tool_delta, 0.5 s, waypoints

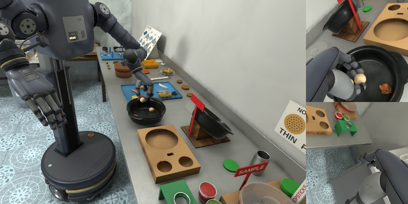R -270 318 430, 0 100 0, 88 0 -48, 96, tips 15 -12 123, 21 106 124, 4 106 125, -13 107 122, -28 104 102. L -13 476 828, -8 96 -25, -95 0 31, 17, tips 15 -29 124, 24 -59 125, 7 -61 125, -10 -41 62, -22 -39 56. Base. Camera 582, 4 51 86, 100 -8 0

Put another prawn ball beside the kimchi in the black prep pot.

R500500500 L542482569511499459485t500494499i500503499m500504498r500500499l500500500 B500500500
